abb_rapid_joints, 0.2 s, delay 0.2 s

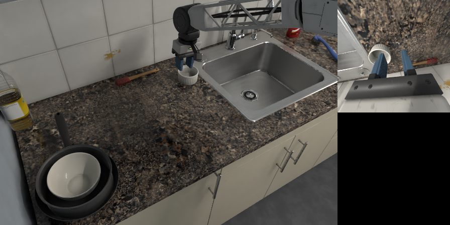R joints -10 28 12 74 5 65 8, 1010 183 134, 0 8 -100, 0 100 8, 36. Camera 267 685 761, 61 -36 -71, -50 -87 1
MoveAbsJ [-9.6,28.1,12.4,73.9,5.2,64.9,7.5], vmax, fine, tool0;
g_MoveTo 36.2;

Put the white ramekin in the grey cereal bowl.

MoveAbsJ [-5.0,32.1,11.8,69.6,3.5,66.2,3.6], vmax, fine, tool0;
